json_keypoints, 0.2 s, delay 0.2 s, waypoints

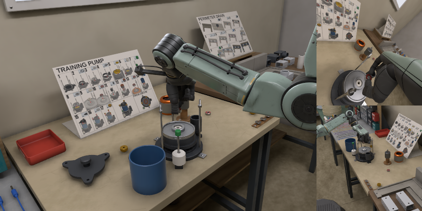R 535 38 148, -1 -3 -100, 62 -79 2, 9, tips 22 35 129, 24 73 131, 8 54 76, -14 52 67. Base. Camera -97 508 516, 78 -48 -40, -54 -84 -6
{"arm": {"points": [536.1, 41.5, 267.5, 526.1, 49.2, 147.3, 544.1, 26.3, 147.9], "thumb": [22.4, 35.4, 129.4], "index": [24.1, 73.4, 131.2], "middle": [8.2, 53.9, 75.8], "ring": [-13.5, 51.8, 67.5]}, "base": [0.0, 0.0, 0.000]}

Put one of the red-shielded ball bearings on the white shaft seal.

{"arm": {"points": [536.1, 41.3, 223.5, 529.4, 45.6, 103.3, 541.8, 29.9, 103.7], "thumb": [23.4, 46.4, 124.4], "index": [26.1, 62.4, 125.2], "middle": [8.2, 54.1, 76.3], "ring": [-13.5, 51.8, 67.4]}, "base": [-0.9, 0.0, 0.000]}
